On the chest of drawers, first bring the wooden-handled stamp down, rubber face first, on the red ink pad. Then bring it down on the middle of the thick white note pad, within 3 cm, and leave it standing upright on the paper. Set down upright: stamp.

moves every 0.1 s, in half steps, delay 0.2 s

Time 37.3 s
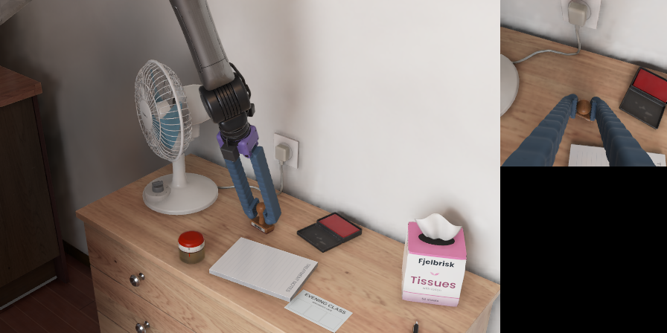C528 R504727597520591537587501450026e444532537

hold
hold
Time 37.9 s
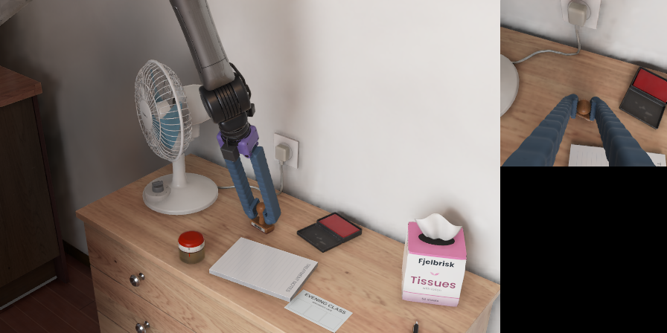C528 R504727597520591537587501450024e444532537

R518458498
R535450497500502500500
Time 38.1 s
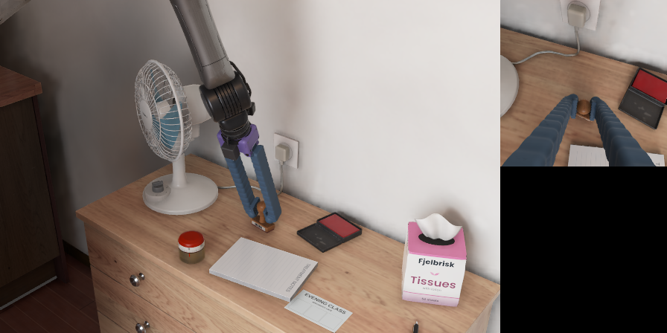C528 R505725597520591537587501450024e443530536

R555458496500504500500
R572468497
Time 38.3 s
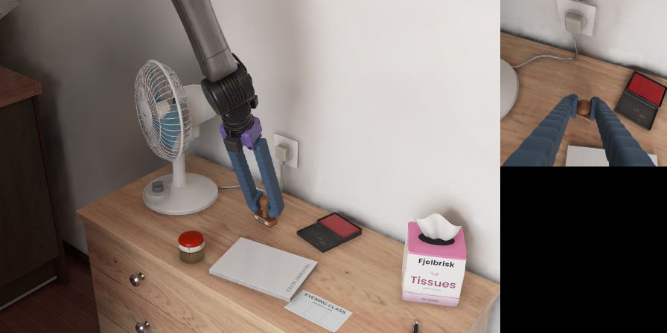C528 R508720597520591537586501450024e442528535

R584480496501504498500
R596488496501508498500
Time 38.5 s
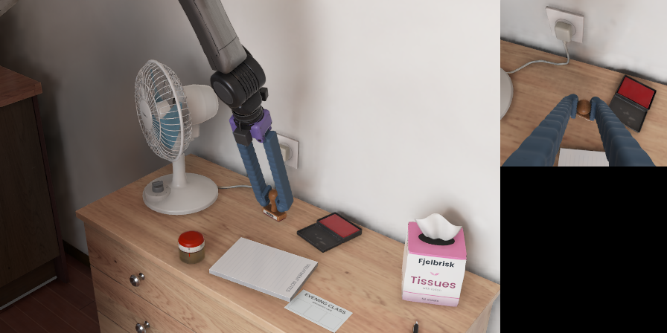C528 R516716596520591536586502449024e443528533

R600494497501508498500
R603500496501508496500
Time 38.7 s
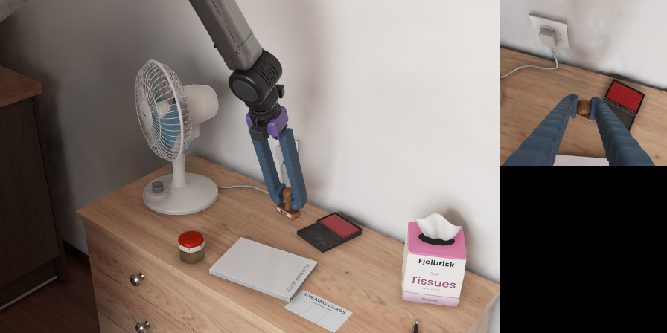C528 R526715596520591536585502447024e446531531

R600502497501506496500
R589504499502506497500
